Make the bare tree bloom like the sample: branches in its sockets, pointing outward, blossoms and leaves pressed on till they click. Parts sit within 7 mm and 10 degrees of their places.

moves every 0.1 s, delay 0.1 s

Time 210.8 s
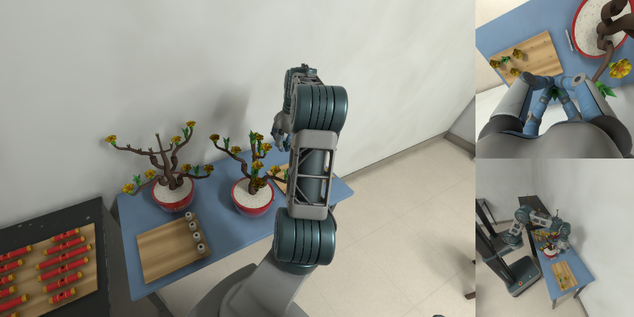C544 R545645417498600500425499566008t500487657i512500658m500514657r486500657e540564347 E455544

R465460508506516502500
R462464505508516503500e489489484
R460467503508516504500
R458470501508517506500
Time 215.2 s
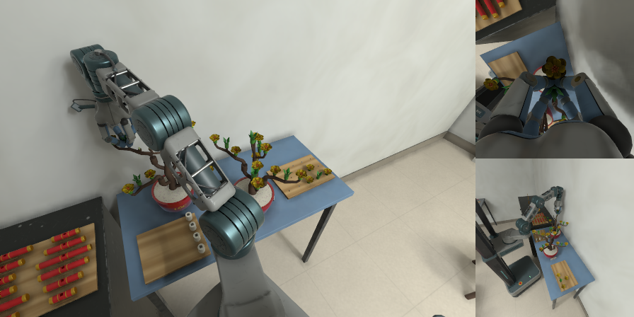C544 R409625399500600500563500578009t500486657i512500658m500514657r486500657e462574351 E455544

hold
R500503500m499488494
R500506500m499488494
R500507500i486500492m499489494
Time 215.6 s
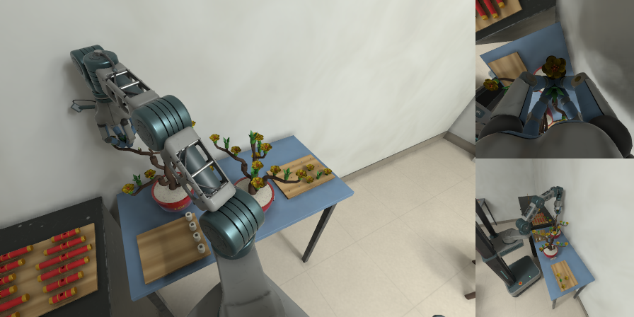C544 R409625398500600500563500578009t500486657i513500658m500514657r485500657e462574351 E455544

R501508501m499489494
hold
R501505500
R501500500
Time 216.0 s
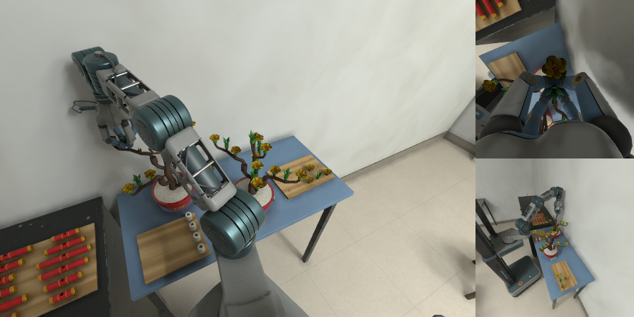C544 R409626399499600500562500578009t500486657i513500658m500514657r485500657e462574351 E455544

R500495500
R501493500
hold
hold
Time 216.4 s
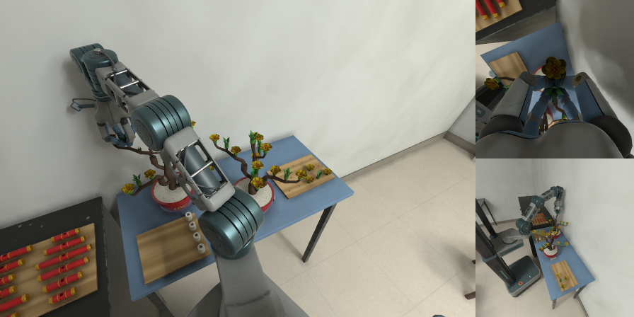C544 R409624399500600500563500578009t500486657i513500658m500514657r485500658e461574351 E455544

hold
R500502500
R500503500t500505498i489499495m499492496r510499495
R500503500t500502499i496500498m500497498r503500498
Rt500499500i501500500m500501500r499500500
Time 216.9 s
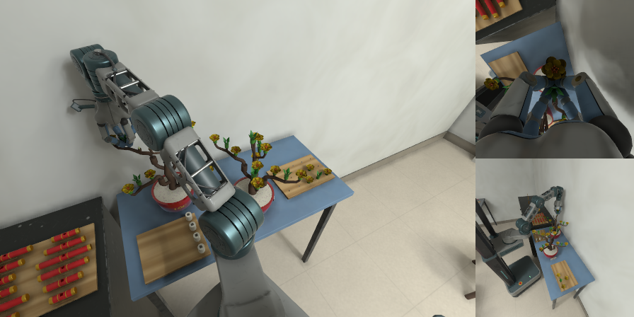C544 R409625398500600500563500578009t500486657i513500658m500514657r485500658e462574351 E455544

Rt500497500i503500500m500503500r497500500
R500500501t500495500i505500500m500505500r495500500
Rt500495500i507500499m500506500r495500500
Ri505500499m500503500r497500500
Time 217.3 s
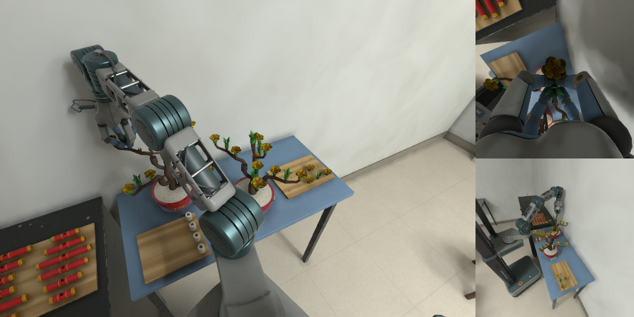C544 R409625399500600500563500578016t500483657i516500658m500517657r482500658e462574351 E455544

Ri502500500
R500499500
R500493500502500501500e506499501
R501486499503500503500
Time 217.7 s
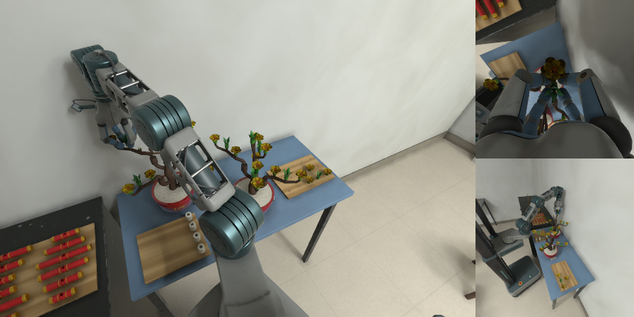C544 R409625399500600500563500578022t500479657i521500658m500521657r479500658e462574351 E455544

R502483499503500504500
R501484499503500504500
R501486500504500504500
R504486502504500504500
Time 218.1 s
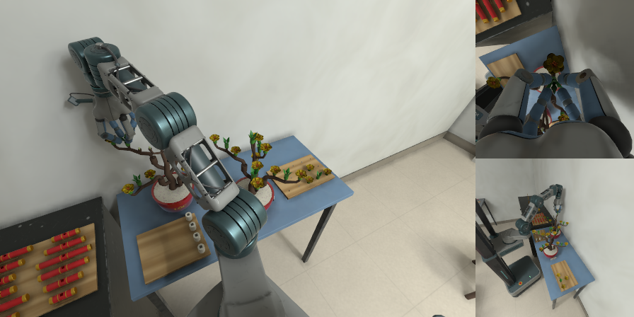C544 R409619399495600505562500578022t500479657i521500658m500521657r479500658e465571350 E455544

R511484504505500505500e518480487
R518484506507499506500e526477482
R526485508510499509500e541476479
R533486512512499511500
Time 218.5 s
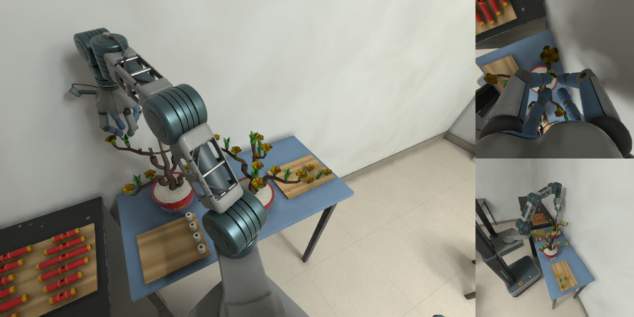C544 R413612400487598512562499578022t500479657i521500658m500521657r479500658e473564345 E455544

R537487514512499510500
R538488514511498507500t500499500i501500500m500501501r499500500
R544490516508498503500
R549493518505498499500t500499500i502500500m500501500r499500500
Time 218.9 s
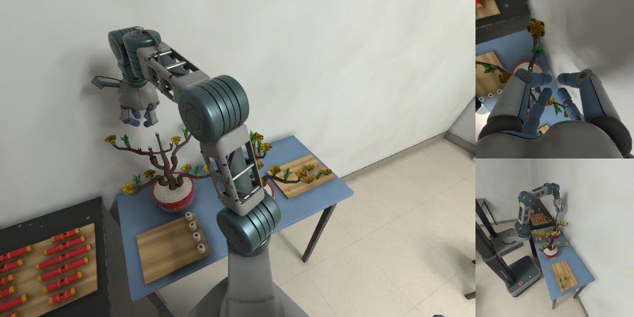C544 R427607406474592528561493579023t500479657i521500658m500521657r479500658e493556336 E455544

R552497518503499497500m500501500
R553501516502499496500t500499500r499500500
R554504514502498495500m500501500
R554506514502498495500t500499500i501500500m500501500r499500500
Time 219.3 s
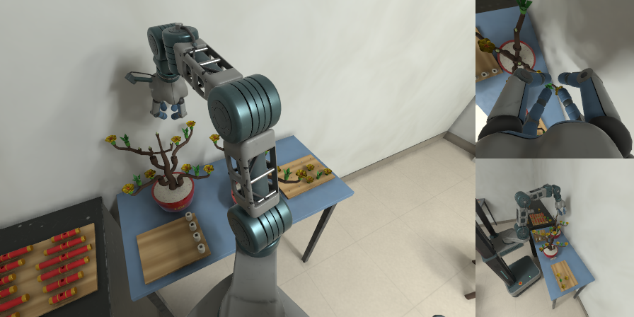C544 R449605413476591533559487580025t500478657i522500658m500522658r478500658e506554333 E455544

R553509513501498494500t500499500m500501500r499500500
R552511511499498493500t500499500i501500500m500501500r499500500
R552513510496498493500t500499500m500501500r499500500
R553514510495498492500t500499500i501500500m500502500r498500500
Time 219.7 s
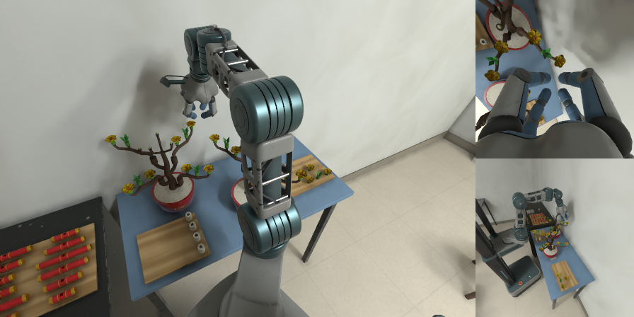C544 R472609419482592534555481581027t500477658i523500658m500523658r477500658e513554331 E455544

R553514510495498493500m500501500r499500500
R552515509495498493500t500499500i502500500m500501500r499500500e515504512
R552516509495498494500t500499500m500501500e516504512
R552518509496498495500t500499500r499500500
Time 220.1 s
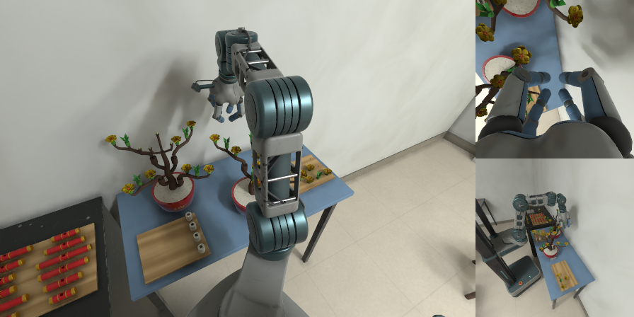C544 R494615422491596526550482585029t500476658i524500658m500524658r476500658e519555336 E455544

R551518508496497495500t500499500m500501500
R551519507496497495500t500499500i501500500m500501500r498500500
R551520508496497496500m500501500r499500500
R550522508496497497500t500499500m500501500r499500500
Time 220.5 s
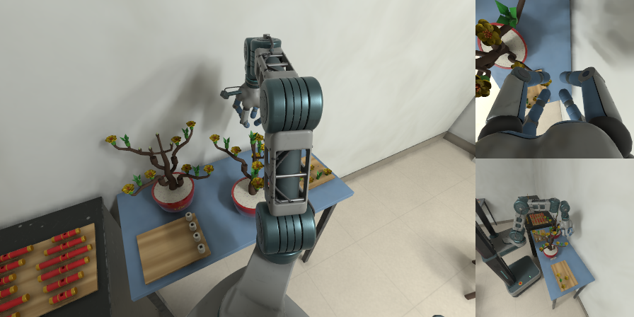C544 R516623425497598520545484588032t500474658i526500658m500525658r475500658e525557341 E455544

R549523507495497497500m500501500
R549524506495498498500t500499500i501500500m500501500r499500500
R548526506496498498500t500499500m500501500
R548529506496497498500t500499500i502500500m500501500r499500500
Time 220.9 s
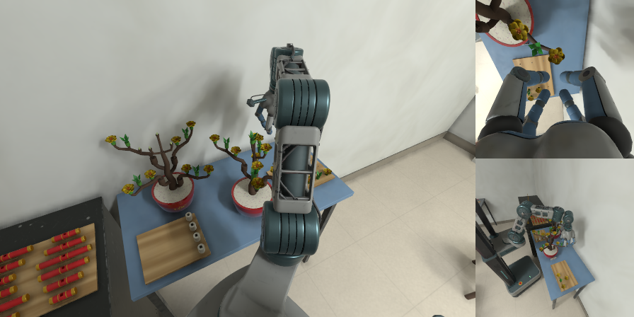C544 R538633428500599512541489591034t500473658i526500658m500526658r474500658e533561348 E455544

R546531505496497499500t500499500m500501500
R544533505495497499500t500499500m500501500r499500500
R542536504495498500500
R539539503495498500500t500499500m500501500r499500500
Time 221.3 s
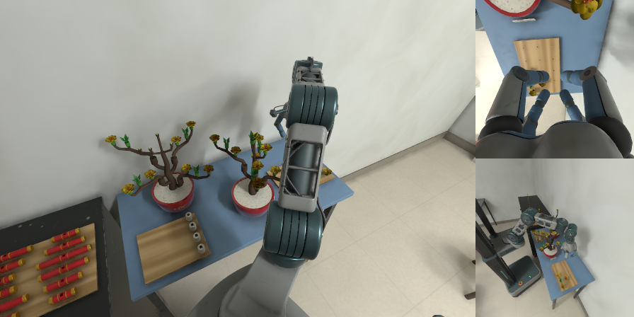C544 R557646430500600505537495593036t500472658i528500658m500527658r473500658e541569357 E455544

R538540502497497500500
R536541501499497500500t500499500i501500500m500501500r499500500
R534543501500498500500e522528509
R531543501500498499500e520529508
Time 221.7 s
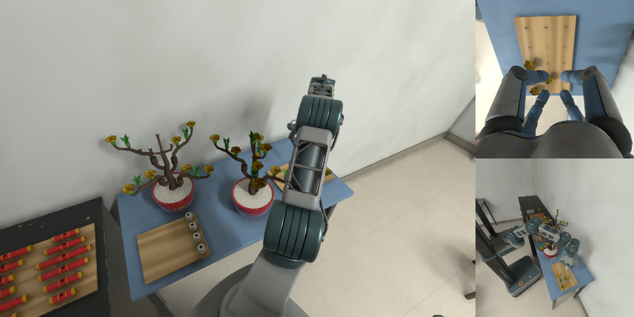C544 R574663430500600500533500594038t500471658i528500658m500528658r472500658e550581364 E455544

R525538501
R516531501
R508518501
hold
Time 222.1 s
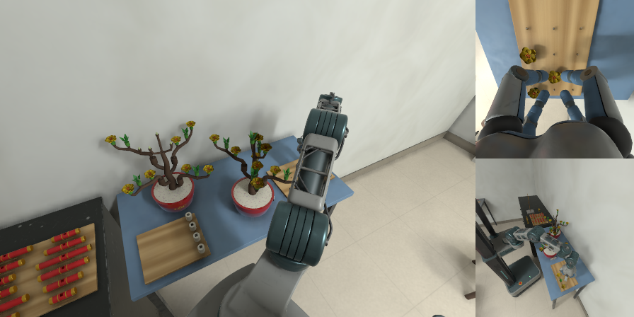C544 R584679431500600500531500595039t500471658i529500658m500529658r471500658e557592368 E455544

hold
hold
R500506500
R501512499
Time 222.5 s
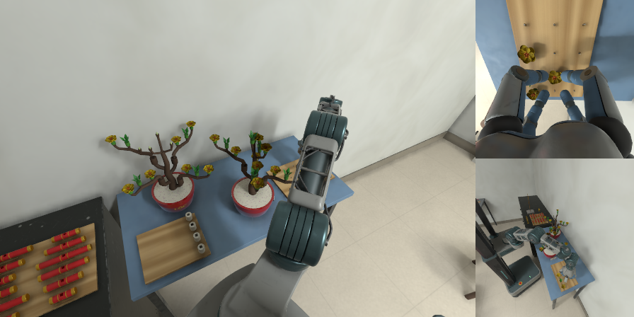C544 R585680431500600500531500595039t500471658i529500658m500529658r471500658e558593368 E455544

R500515499
R500515500
R500514500
R500512500
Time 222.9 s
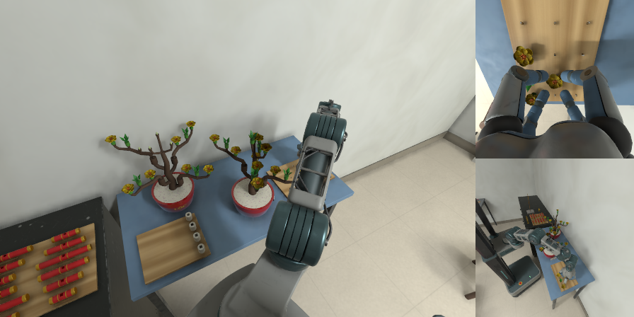C544 R585686431500600500532500595039t500471658i529500658m500529658r471500658e558595369 E455544

hold
R499502500
hold
R500500500t500505500i494500500m500494500r506500500
